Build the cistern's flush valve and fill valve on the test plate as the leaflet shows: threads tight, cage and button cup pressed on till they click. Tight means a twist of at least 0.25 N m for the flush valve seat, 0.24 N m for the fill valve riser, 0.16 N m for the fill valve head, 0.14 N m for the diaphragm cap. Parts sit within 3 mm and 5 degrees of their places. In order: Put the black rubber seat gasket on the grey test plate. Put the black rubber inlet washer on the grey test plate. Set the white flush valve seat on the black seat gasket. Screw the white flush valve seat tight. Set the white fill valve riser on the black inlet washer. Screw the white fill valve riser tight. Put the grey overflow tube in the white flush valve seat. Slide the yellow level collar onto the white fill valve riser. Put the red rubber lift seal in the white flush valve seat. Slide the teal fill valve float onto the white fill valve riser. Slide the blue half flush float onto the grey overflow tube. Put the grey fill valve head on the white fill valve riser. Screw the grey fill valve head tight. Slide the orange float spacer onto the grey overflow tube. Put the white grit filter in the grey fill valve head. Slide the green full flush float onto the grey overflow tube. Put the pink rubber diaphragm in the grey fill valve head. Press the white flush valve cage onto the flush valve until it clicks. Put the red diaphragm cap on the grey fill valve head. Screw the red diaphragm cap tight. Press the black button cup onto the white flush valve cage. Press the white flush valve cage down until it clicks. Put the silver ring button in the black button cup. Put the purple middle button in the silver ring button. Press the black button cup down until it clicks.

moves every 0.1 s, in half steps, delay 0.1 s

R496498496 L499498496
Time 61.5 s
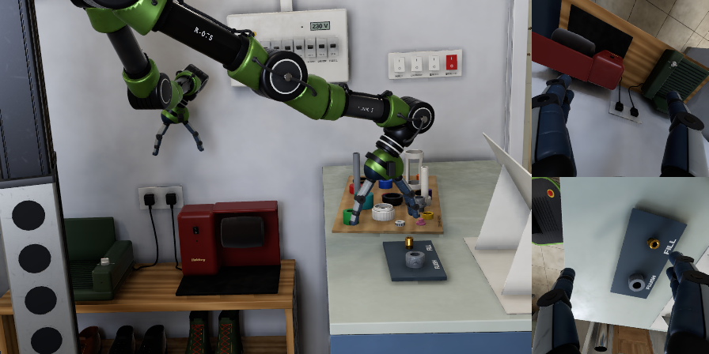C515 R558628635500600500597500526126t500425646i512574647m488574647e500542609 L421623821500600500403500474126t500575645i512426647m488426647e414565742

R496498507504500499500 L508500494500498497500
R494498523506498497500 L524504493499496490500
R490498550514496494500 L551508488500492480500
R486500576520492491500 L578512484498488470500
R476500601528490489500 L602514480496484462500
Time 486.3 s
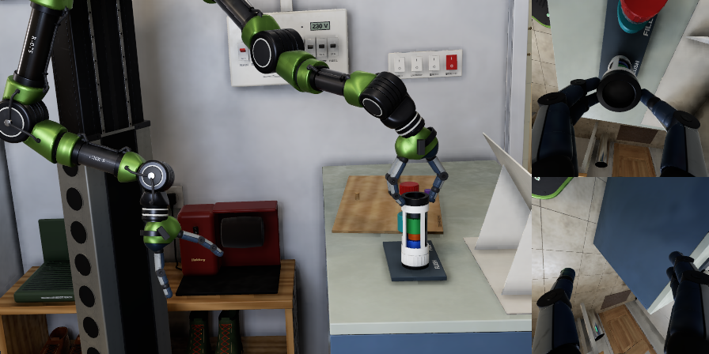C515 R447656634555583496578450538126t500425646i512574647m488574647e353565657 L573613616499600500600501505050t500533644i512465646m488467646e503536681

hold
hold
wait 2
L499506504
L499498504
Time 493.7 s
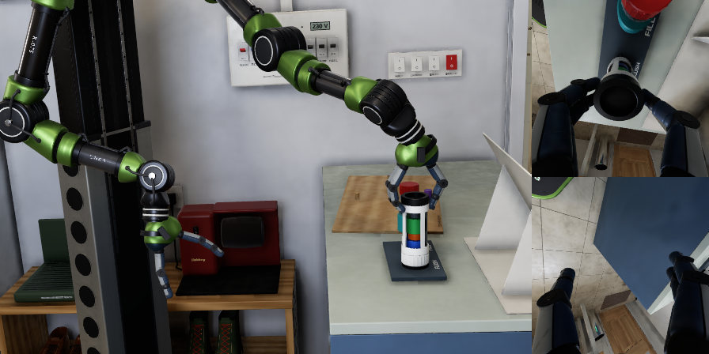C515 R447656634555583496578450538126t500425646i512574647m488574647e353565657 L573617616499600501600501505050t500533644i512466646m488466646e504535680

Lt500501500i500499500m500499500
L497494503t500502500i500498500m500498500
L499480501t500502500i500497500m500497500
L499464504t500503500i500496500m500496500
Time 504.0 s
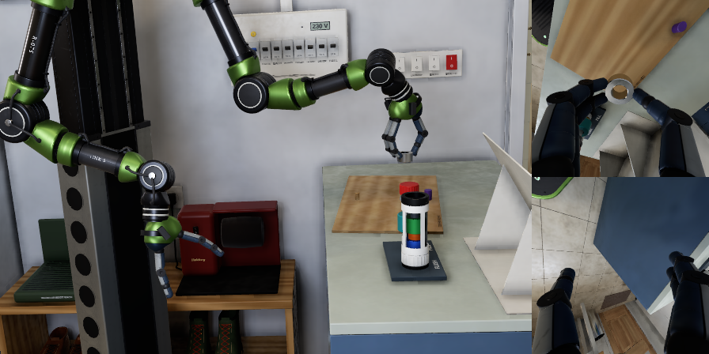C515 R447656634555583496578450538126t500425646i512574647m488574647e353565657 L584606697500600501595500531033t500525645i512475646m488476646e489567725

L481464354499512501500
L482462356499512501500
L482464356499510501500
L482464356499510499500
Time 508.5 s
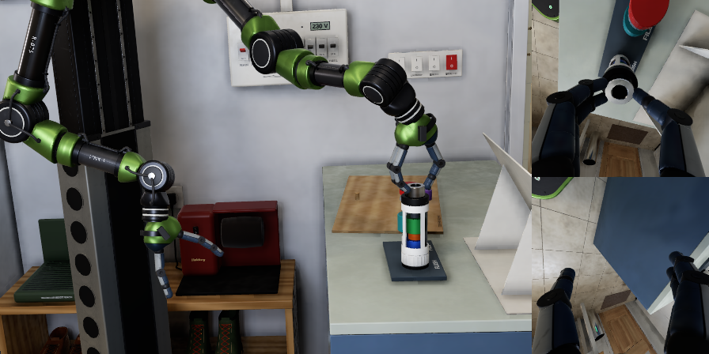C515 R447656634555583496578450538126t500425646i512574647m488574647e353565657 L573606616500600501599500516033t500525645i512475646m488476646e503537680

hold
hold
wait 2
Lt500496499i500503499m500503499
Lt500499500i500501500m500501500
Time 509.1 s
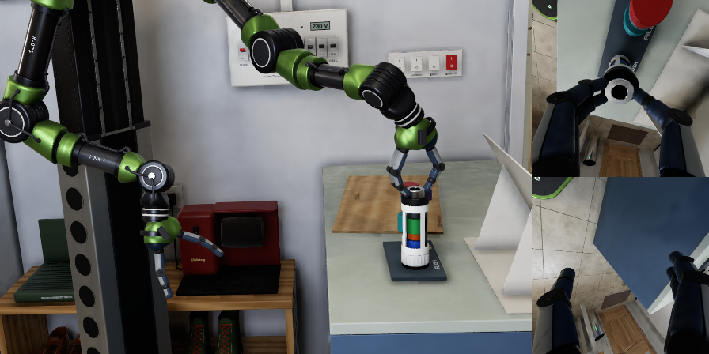C515 R447656634555583496578450538126t500425646i512574647m488574647e353565657 L573608616500600501599500516035t500527645i512474647m488475647e503536680

Lt500502500i500498500m500498500
Lt500503500i500497500m500497500
Lt500504500i500496500m500496500
Lt500508500i500492500m500492500
Li500494500
hold
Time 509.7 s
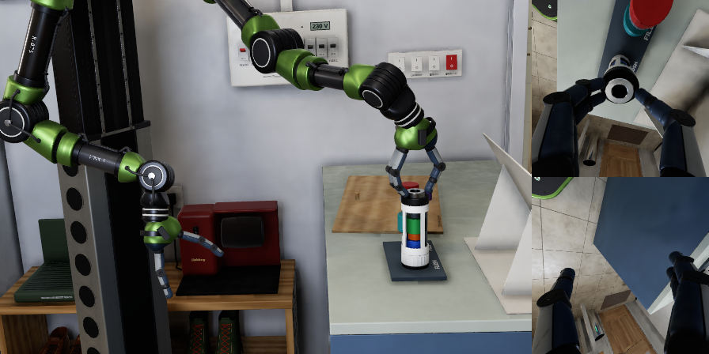C515 R447656634555583496578450538126t500425646i512574647m488574647e353565657 L573608616500600501599500516048t500533645i512467647m488468646e503536680

Li500498500m500497500
hold
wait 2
L499490504
L500474506
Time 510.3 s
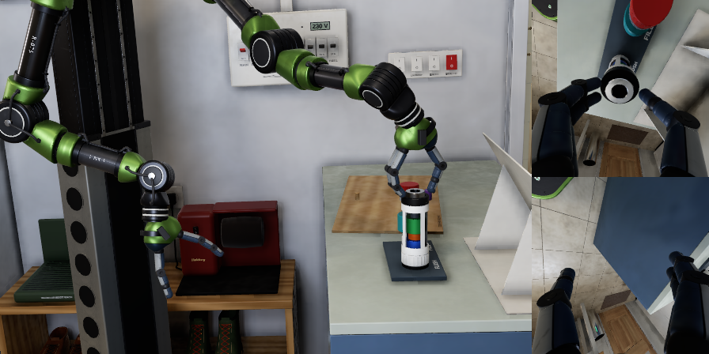C515 R447656634555583496578450538126t500425646i512574647m488574647e353565657 L573607616500600501599500516052t500535645i512466647m488466646e503537680

L504462518
L510452541
L517456573499498499500
L527468606
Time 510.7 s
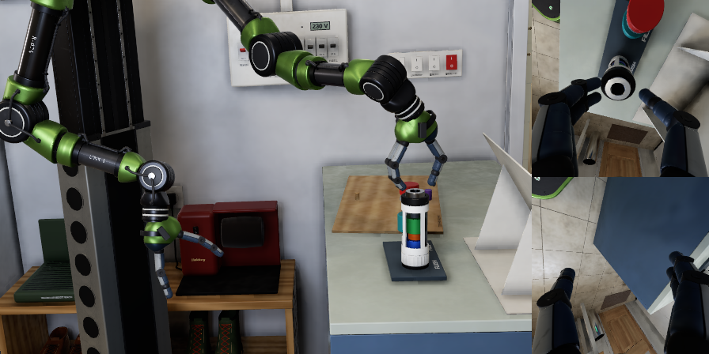C515 R447656633555583496578450538126t500425646i512574647m488574647e353565657 L574601621500600500599499516052t500535645i512466647m488466646e501542685

L533482629500498500500
L537494641500498500500
L539502646501496501500
L539510646500496500500
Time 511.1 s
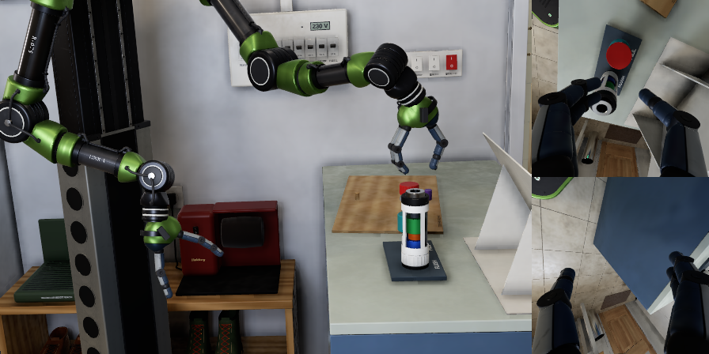C515 R447656634555583496578450538126t500425646i512574647m488574647e353565657 L580599641501600500598499518052t500535645i512466647m488466646e500552698

L540514644
L537518644500496500500
L539520643
L537522644500496500500
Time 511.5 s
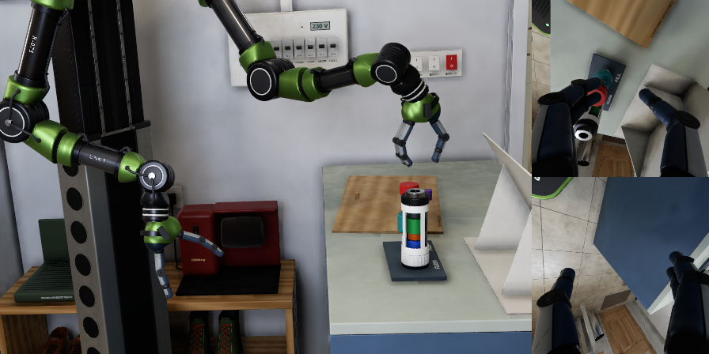C515 R447656634555583496578450538126t500425646i512574647m488574647e353565657 L586602661500600500598500519052t500535645i512466647m488466646e499558710

L539526643500496500500
L539528643
L539530643500496500500
L539530643501496499500
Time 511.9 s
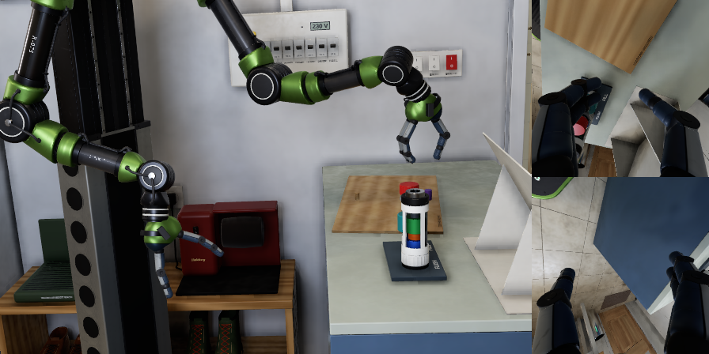C515 R447656634555583496578450538126t500425646i512574647m488574647e353565657 L592606683500600500598500521052t500535645i512466647m488466646e498562720

L539532643501496499500
L537536641501496499500
L537538641
L537542638500496500500
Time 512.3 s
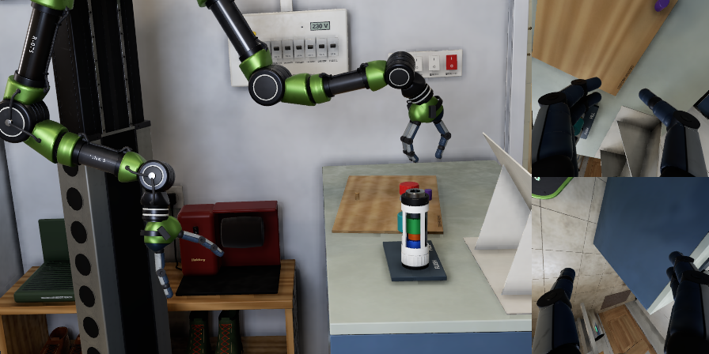C515 R447656634555583496578450538126t500425646i512574647m488574647e353565657 L599612708500600500597500523052t500535645i512466647m488466646e499563728

L536548637
L536552634500496500500
L533562623
L530572609
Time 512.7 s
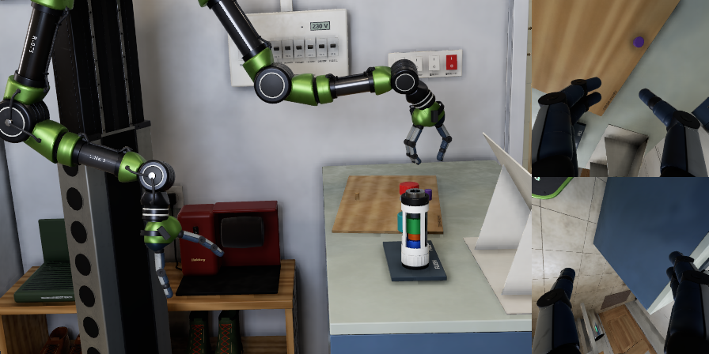C515 R447656634555583496578450538126t500425646i512574647m488574647e353565657 L605619726499600500597501525052t500535645i512466647m488466646e503561734

L520576582501498499500
L512568551
L503552525500498497500
L500530508
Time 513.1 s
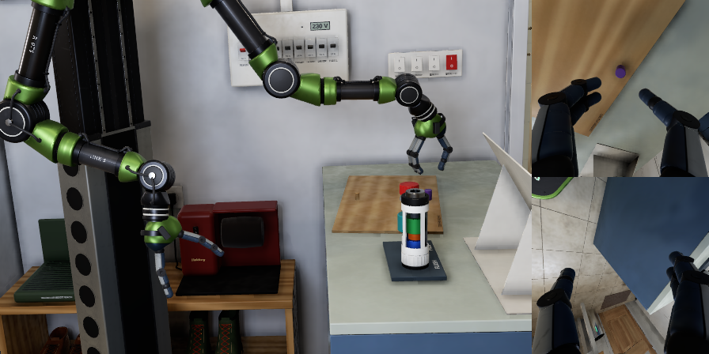C515 R447656634555583496578450538126t500425646i512574647m488574647e353565657 L608632739499600500597501526052t500535645i512466647m488466646e507559738

hold
hold
hold
hold
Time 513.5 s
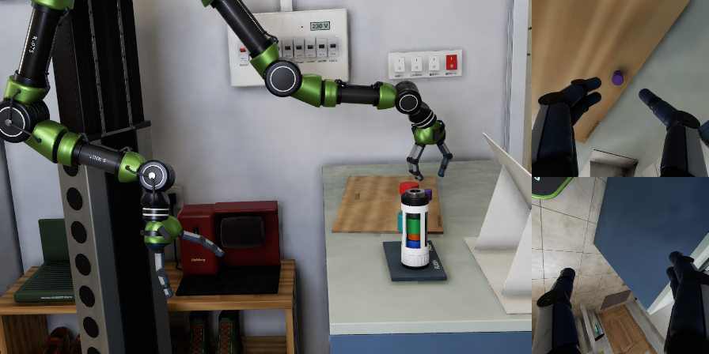C515 R447656634555583496578450538126t500425646i512574647m488574647e353565657 L608634740500600500597500526052t500535645i512466647m488466646e507559738

hold
hold
L496498499
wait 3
L496502499t500496500i500504500m500504500
L496508499t500495500i500505500m500505500
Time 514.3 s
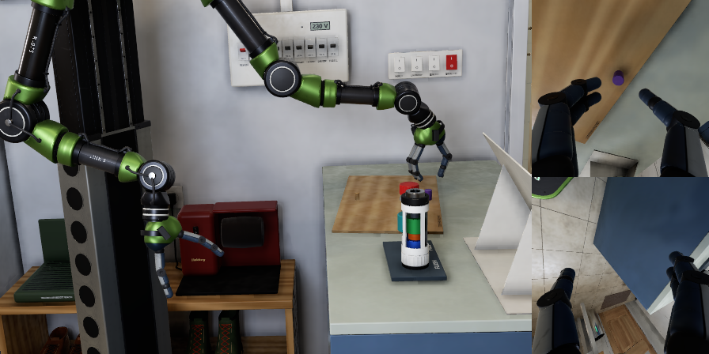C515 R447656634555583496578450538126t500425646i512574647m488574647e353565657 L608634739500600500597500526051t500535645i512466647m488466646e507559738

L496516499i500505500
L496524499t500495500i500505500m500505500
L496534499t500495500i500505500m500505500
L496544499501500501500i500505500m500505500
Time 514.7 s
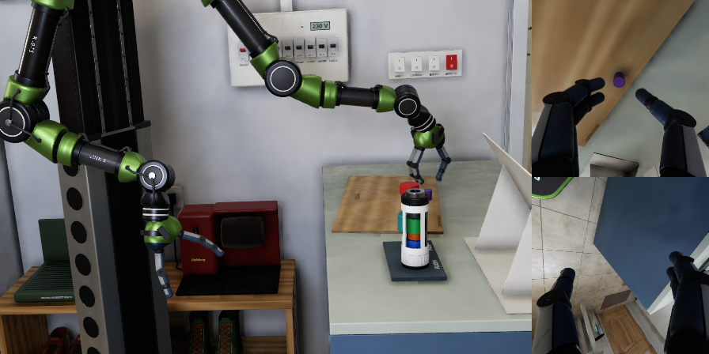C515 R447656634555583496578450538126t500425646i512574647m488574647e353565657 L608638739500600500597500526039t500529645i512472647m488472647e507559738

L496546499t500492498i500506499m500506499
L496540499t500499500i500502500m500502500
L497526500t500491497i500507498m500507498
Lt500502501i500499500m500499500
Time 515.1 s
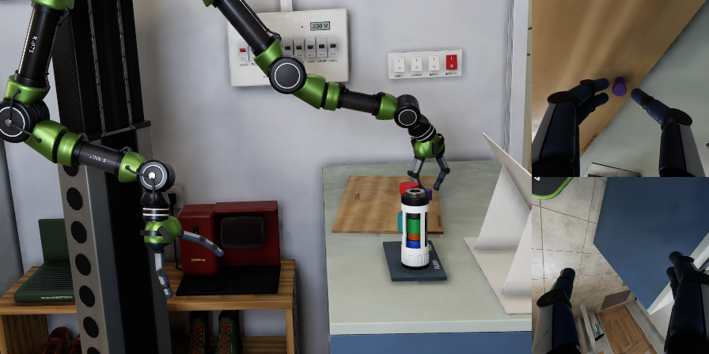C515 R447656634555583496578450538126t500425646i512574647m488574647e353565657 L608645739499600500597501526026t500522644i512478646m488478646e510557737

L497504500m500499501
Lm500497501
Li500498501
hold
Lt500496500i500503500m500504500
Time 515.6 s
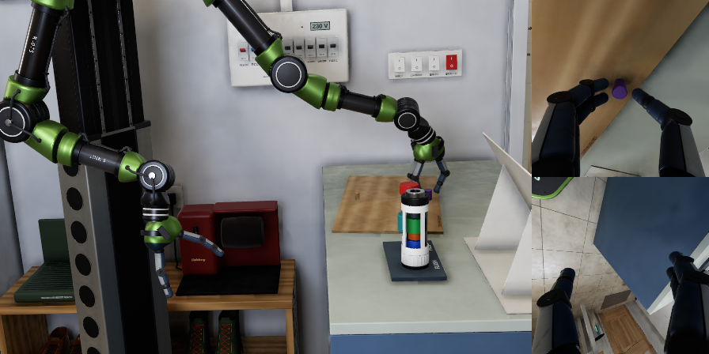C515 R447656634555583496578450538126t500425646i512574647m488574647e353565657 L608645739499600500597500526032t500525645i512476647m488476646e511556737

Lt500495500i500505500m500505500
Li500505500
Lt500495500i500505500m500505500
Lt500495500i500505500m500505500
Lt500495500i500505500m500505500
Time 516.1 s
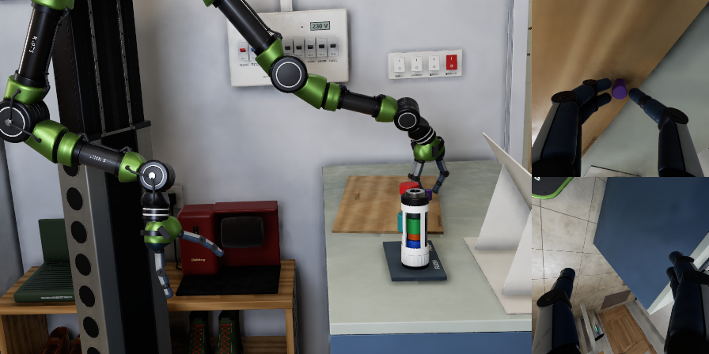C515 R447656634555583496578450538126t500425646i512574647m488574647e353565657 L608645739499600500597500526019t500518645i512482647m488482646e511556737

Lt500495500i500505500m500505500
Lt500495500i500505500m500505500
Lt500501500i500500499m500505500
Lt500498499i500502499m500501499
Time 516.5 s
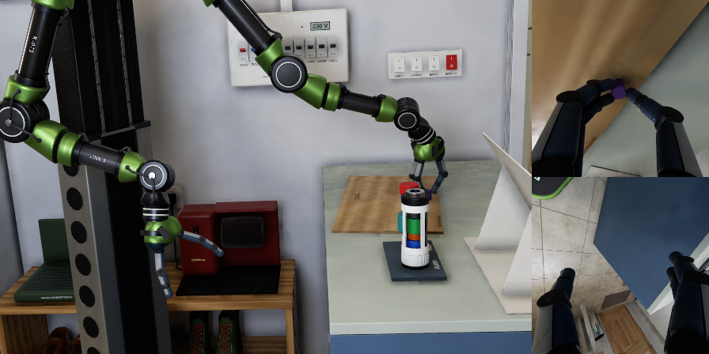C515 R447656634555583496578450538126t500425646i512574647m488574647e353565657 L608645739499600500597500526013t500516646i512484647m488486647e511556737

Lt500494497i500505498m500503498
Lt500492497
L497494500m500504499
L497480500
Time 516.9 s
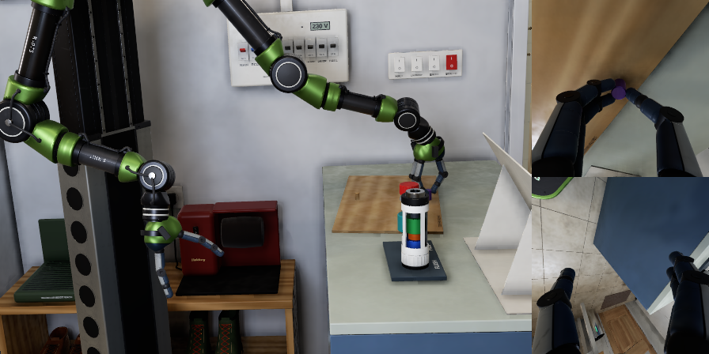C515 R447656634555583496578450538126t500425646i512574647m488574647e353565657 L608645739499600500597500526012t500515645i512484647m488486646e511557737

L497464497i500506498
L494442486
L489428469
L480418441
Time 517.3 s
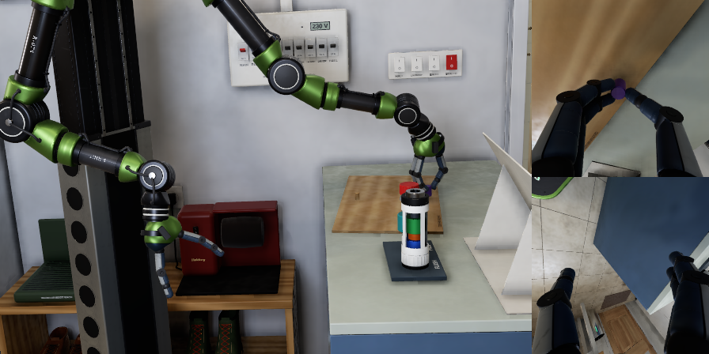C515 R447656634555583496578450538126t500425646i512574647m488574647e353565657 L607638737500600500597500526012t500515645i512484647m488486647e507559737

L473416414
L468418393t500493498i500507498m500506498
L464422380500500500500
L463428376t500492497m500507497
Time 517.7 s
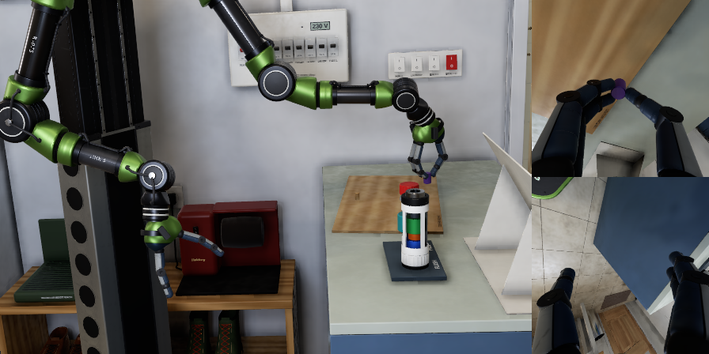C515 R447656634555583496578450538126t500425646i512574647m488574647e353565657 L604627725500600501597500526012t500515645i512485647m488486647e501562732

L461432371
L461434371
L461436369i500507498m500506498
L461438369t500494498m500505498
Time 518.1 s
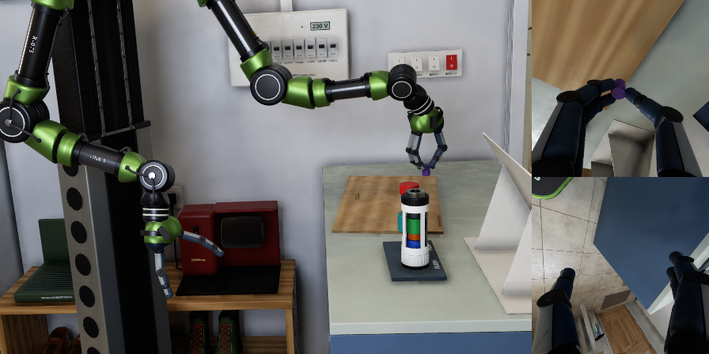C515 R447656634555583496578450538126t500425646i512574647m488574647e353565657 L598616705500600501597500526011t500514645i512485647m488487646e499563725

L463440367t500495498i500506498m500504498
L461442366
L461444366
L461446366i500505498m500504499
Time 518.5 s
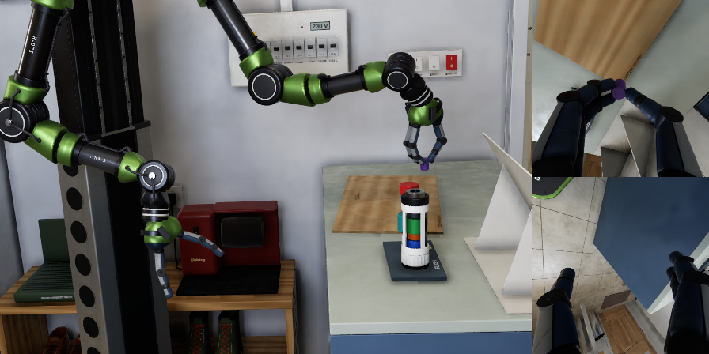C515 R447656634555583496578450538126t500425646i512574647m488574647e353565657 L592606681500600501597500526012t500515645i512485647m488486646e499560717

L461446366
L460448364
L460450364
L460452364
